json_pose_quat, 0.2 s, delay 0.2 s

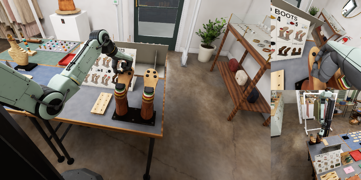R 172 602 232, 0 -4 -100, 54 84 -3, 5, tips 23 37 129, 24 68 132, 8 54 75, -13 51 68. Base. Camera 500 -42 714, -27 71 -65, 93 36 1
{"arm": {"position": [0.172, 0.602, 0.232], "rotation": [0.003, 0.281, 0.960, -0.018], "gripper": 0.005, "thumb": [0.023, 0.037, 0.129], "index": [0.024, 0.068, 0.132], "middle": [0.008, 0.054, 0.075], "ring": [-0.013, 0.051, 0.068]}, "base": [0.000, 0.000, 0.000]}

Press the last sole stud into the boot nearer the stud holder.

{"arm": {"position": [0.172, 0.601, 0.255], "rotation": [0.003, 0.281, 0.960, -0.019], "gripper": 0.009, "thumb": [0.023, 0.034, 0.129], "index": [0.024, 0.075, 0.131], "middle": [0.008, 0.052, 0.082], "ring": [-0.013, 0.050, 0.073]}}
